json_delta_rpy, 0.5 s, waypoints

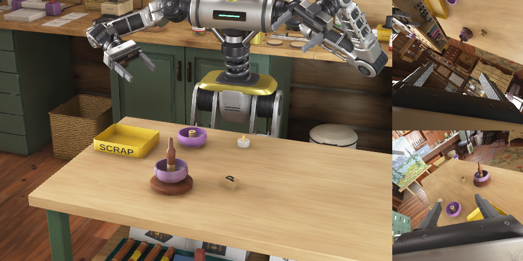R 454 -194 232, 41 82 -40, 84 -51 -18, 80. L 400 256 366, 68 -57 -46, 44 82 -36, 110. Camera 2099 496 815, -87 -27 -40, -30 96 0

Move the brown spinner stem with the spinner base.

{"right": {"position": {"x": 147.7, "y": 104.3, "z": -88.8}, "rotation": {"roll": -7.7, "pitch": -1.8, "yaw": -16.7}}, "left": {"position": {"x": 0.3, "y": 0.1, "z": 0.0}}}
